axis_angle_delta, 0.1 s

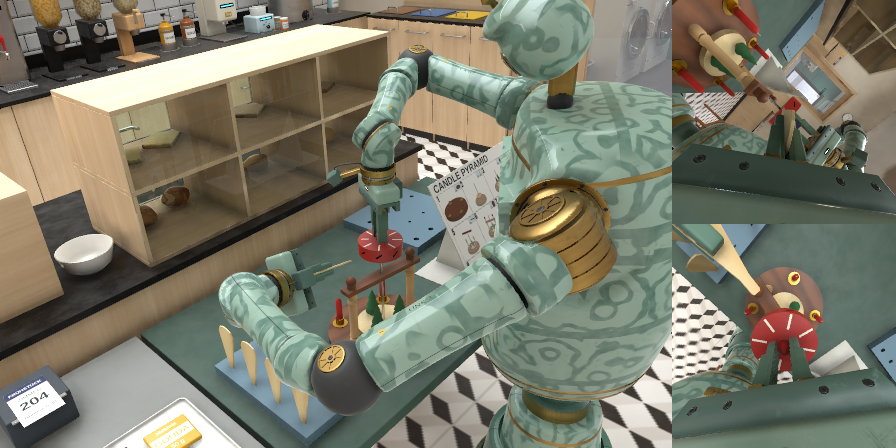R 362 -98 267, 1 1 -100, 54 -84 0, 17. L 446 16 243, -39 -89 -25, 37 -40 84, 2. Base. Camera 129 901 853, 27 -84 -48, -96 -27 -7

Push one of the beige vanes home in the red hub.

right position: 0.0 0.0 0.0; gripper: 0.0
left position: -0.7 -1.1 -0.5; rotation: -0.53 0.84 -0.08 6.1; gripper: 0.0
base: 0.0 0.0 0.0
